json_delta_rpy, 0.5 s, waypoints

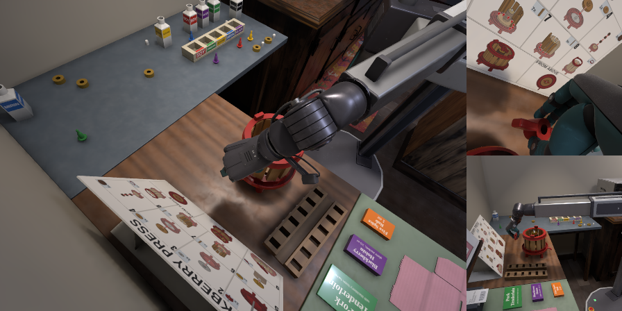R 685 -529 151, -34 -8 -94, 65 -74 -17, 20, tips 15 27 122, 24 63 123, 6 61 123, -8 28 68, -16 30 58. Base. Camera 951 -508 641, -53 -9 -85, -33 94 10

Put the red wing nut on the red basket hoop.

{"arm": {"position": {"x": -65.7, "y": 23.9, "z": 73.7}, "rotation": {"roll": -0.1, "pitch": -0.2, "yaw": 12.6}, "grip": 0.06, "thumb": {"thumb_x": 1.7, "thumb_y": 18.8, "thumb_z": -6.7}, "index": {"index_x": -1.9, "index_y": -12.1, "index_z": -3.1}, "middle": {"middle_x": -0.3, "middle_y": -8.9, "middle_z": -4.0}, "ring": {"ring_x": 0.0, "ring_y": 0.1, "ring_z": -4.7}, "little": {"little_x": 0.1, "little_y": 0.8, "little_z": -1.4}}, "base": {"forward": -0.3, "left": 0.6, "turn_left": 0.0}}
